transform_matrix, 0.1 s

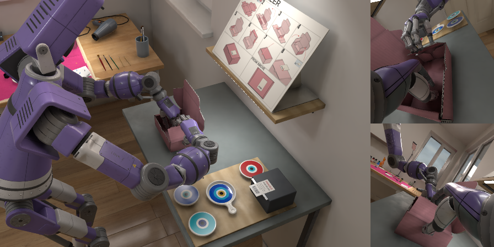R 510 -50 878, 1 67 -74, 7 74 67, 67, tips 15 5 124, 21 87 125, 4 88 125, -13 85 122. L 509 62 818, 0 -1 -100, -45 89 -1, 5, tips 15 -32 124, 15 -60 125, 7 -43 75, -10 -40 66. Base. Camera 45 -1029 1891, 33 67 -66, 90 -44 0
right matrix: -0.998 0.066 0.006 0.510 0.053 0.742 0.668 -0.050 0.040 0.667 -0.744 0.878; gripper: 0.067; thumb: 0.015 0.005 0.124; index: 0.021 0.087 0.125; middle: 0.004 0.088 0.125; ring: -0.013 0.085 0.122
left matrix: -0.894 -0.448 0.004 0.509 -0.448 0.894 -0.012 0.062 0.002 -0.013 -1.000 0.818; gripper: 0.005; thumb: 0.015 -0.032 0.124; index: 0.015 -0.060 0.125; middle: 0.007 -0.043 0.075; ring: -0.010 -0.040 0.066
base: 0.000 0.000 0.000

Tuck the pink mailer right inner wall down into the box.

right matrix: -0.998 0.066 0.006 0.511 0.053 0.742 0.668 -0.051 0.040 0.667 -0.744 0.876; gripper: 0.049; thumb: 0.015 0.011 0.125; index: 0.021 0.083 0.125; middle: 0.004 0.086 0.125; ring: -0.013 0.083 0.122
left matrix: -0.895 -0.447 -0.007 0.506 -0.447 0.895 -0.003 0.064 0.008 0.000 -1.000 0.807; gripper: 0.010; thumb: 0.014 -0.030 0.125; index: 0.014 -0.066 0.127; middle: 0.007 -0.043 0.074
